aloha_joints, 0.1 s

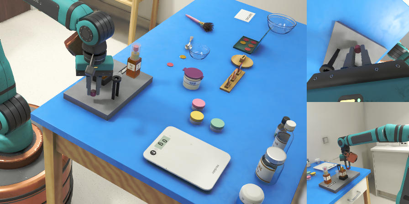R joints -3 -17 115 0 82 -133, 479 19 64, 0 0 -100, -70 -71 0, 17. Camera 1131 -773 845, -38 69 -62, 82 56 13
[-0.044, -0.301, 2.014, 0.004, 1.425, -2.316, 0.15]

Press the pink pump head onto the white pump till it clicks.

[-0.105, -0.318, 1.952, 0.003, 1.503, -2.028, 0.00]
